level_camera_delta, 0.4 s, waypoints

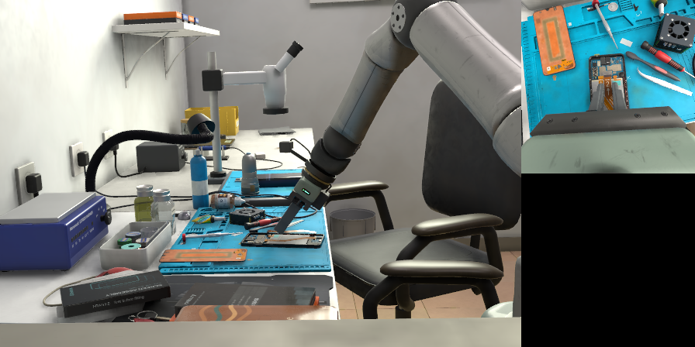R 30 358 1274, -56 81 13, 22 -1 98, 14. Camera 1195, -1 19 98, 100 4 0

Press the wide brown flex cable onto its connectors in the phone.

R500507500500502500495
